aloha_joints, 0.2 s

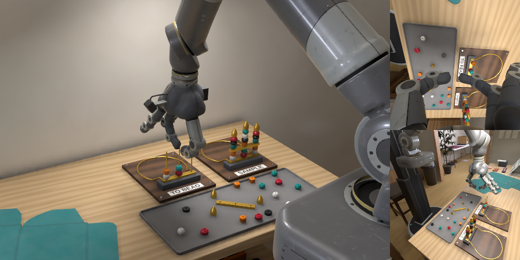R joints -12 44 -26 97 14 49 -33, 648 -70 152, 5 -1 -100, 99 -11 5, 16, tips 0 -21 158, 30 122 160, 0 18 160, -30 123 159. Torso joints 845. Camera -307 724 782, 68 -60 -42, -65 -76 3
[-0.217, 0.777, -0.453, 1.687, 0.252, 0.852, -0.574, 0.11, 0.000, -0.021, 0.158, 0.030, 0.122, 0.160, 0.000, 0.018, 0.160, -0.030, 0.123, 0.159, 0.845]

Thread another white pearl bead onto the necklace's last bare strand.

[-0.352, 0.776, -0.522, 1.842, 0.408, 0.730, -0.309, 0.10, 0.000, -0.021, 0.158, 0.030, 0.126, 0.156, 0.000, 0.018, 0.160, -0.030, 0.126, 0.156, 0.844]
